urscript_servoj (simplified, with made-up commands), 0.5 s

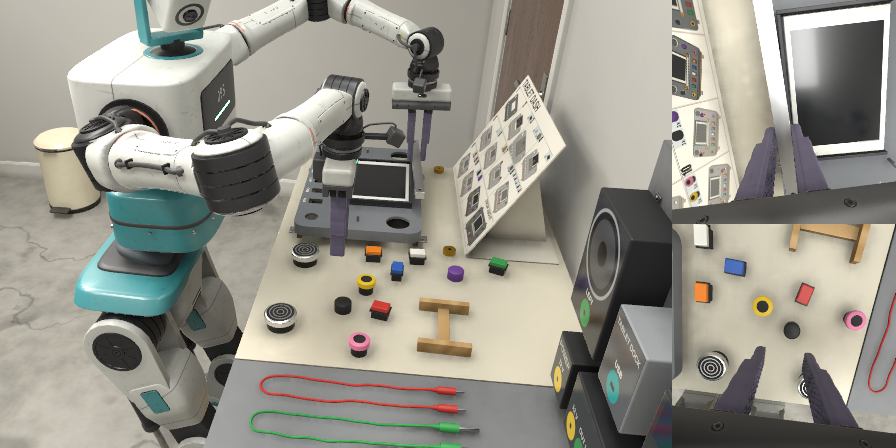R joints 109 40 -98 117 -75 88 75, 380 -139 143, -1 0 -100, 0 -100 0, 46. L joints 117 45 -123 87 -71 78 127, 519 299 115, 1 1 -100, -100 -4 -1, 18. Torso joints 366. Base. Camera 459 -1030 720, -8 85 -52, 99 11 2
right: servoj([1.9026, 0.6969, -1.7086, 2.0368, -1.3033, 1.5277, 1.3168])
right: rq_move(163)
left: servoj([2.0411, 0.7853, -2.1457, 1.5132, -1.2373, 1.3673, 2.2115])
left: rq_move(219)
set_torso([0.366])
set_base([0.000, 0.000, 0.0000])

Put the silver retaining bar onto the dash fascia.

right: servoj([1.9030, 0.6967, -1.7089, 2.0372, -1.3044, 1.5278, 1.3174])
left: servoj([2.2728, 1.1183, -2.1534, 2.0792, -1.2896, 1.4875, 2.4475])
left: rq_move(254)
set_base([0.000, 0.000, 0.0003])
